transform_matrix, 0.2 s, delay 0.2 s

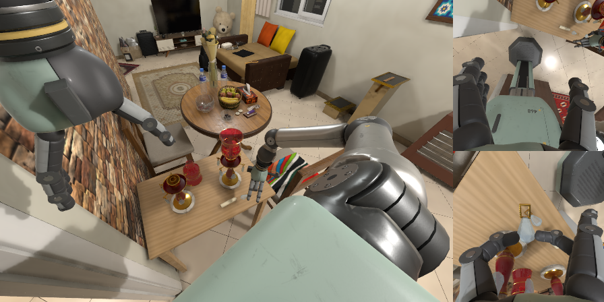R 378 -447 102, 4 13 -99, -67 74 7, 21, tips 0 -22 129, 23 86 142, 0 16 131, -23 83 143. L 336 -28 671, 0 0 -100, 0 -100 0, 126, tips 0 76 145, 23 -74 147, 0 -74 147, -23 -74 147. Base. Camera 115 -53 863, 52 -42 -74, -63 -78 0
right matrix: -0.739 -0.672 0.035 0.378 -0.664 0.737 0.128 -0.447 -0.112 0.071 -0.991 0.102; gripper: 0.021; thumb: 0.000 -0.022 0.129; index: 0.023 0.086 0.142; middle: 0.000 0.016 0.131; ring: -0.023 0.083 0.143
left matrix: 1.000 0.000 -0.003 0.336 0.000 -1.000 0.002 -0.028 -0.003 -0.002 -1.000 0.671; gripper: 0.126; thumb: 0.000 0.076 0.145; index: 0.023 -0.074 0.147; middle: 0.000 -0.074 0.147; ring: -0.023 -0.074 0.147
base: 0.000 0.000 0.000

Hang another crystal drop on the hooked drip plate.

right matrix: -0.995 0.081 0.053 0.385 0.090 0.977 0.193 -0.373 -0.036 0.197 -0.980 0.137; gripper: 0.006; thumb: 0.000 -0.019 0.128; index: 0.023 0.092 0.138; middle: 0.000 0.012 0.129
left matrix: 1.000 0.000 -0.003 0.335 0.000 -1.000 0.003 -0.028 -0.003 -0.003 -1.000 0.671
